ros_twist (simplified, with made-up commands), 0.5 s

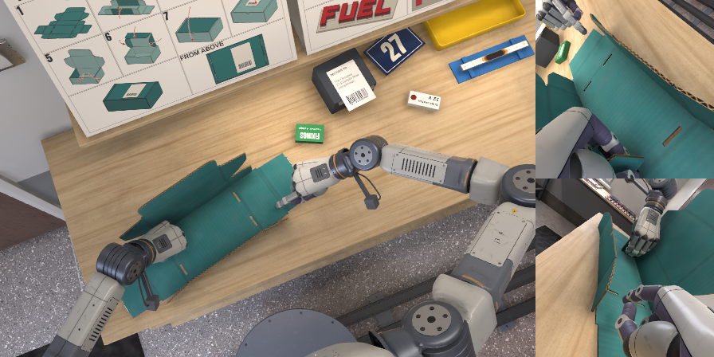R 434 -216 39, 6 24 -97, 21 94 25, 0, tips 33 78 94, 29 109 122, 5 40 64, -10 38 59, -22 38 54. L 479 116 18, 18 12 -98, -2 99 12, 0, tips 15 -38 124, 17 -51 125, 5 -49 123, -12 -47 120, -21 -46 107. Base. Camera 220 -25 1332, 22 -11 -97, -48 -87 -1

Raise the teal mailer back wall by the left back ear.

right_twist: {linear: {x: 0.100, y: -0.013, z: -0.007}, angular: {x: 0.07, y: 0.00, z: 0.06}}
right_gripper: {position: 0.000}
right_thumb: {thumb_x: 0.000, thumb_y: 0.000, thumb_z: 0.000}
right_index: {index_x: 0.000, index_y: 0.000, index_z: 0.000}
right_middle: {middle_x: 0.000, middle_y: 0.000, middle_z: 0.000}
right_ring: {ring_x: 0.000, ring_y: 0.000, ring_z: 0.000}
right_little: {little_x: 0.000, little_y: 0.000, little_z: 0.000}
left_twist: {linear: {x: 0.000, y: 0.000, z: 0.000}, angular: {x: 0.00, y: 0.00, z: 0.00}}
left_gripper: {position: 0.000}
left_thumb: {thumb_x: 0.000, thumb_y: 0.000, thumb_z: 0.000}
left_index: {index_x: 0.000, index_y: 0.000, index_z: 0.000}
left_middle: {middle_x: 0.000, middle_y: 0.000, middle_z: 0.000}
left_ring: {ring_x: 0.000, ring_y: 0.000, ring_z: 0.000}
left_little: {little_x: 0.000, little_y: 0.000, little_z: 0.000}
cmd_vel: {linear: {x: 0.000, y: 0.000}, angular: {z: 0.000}}
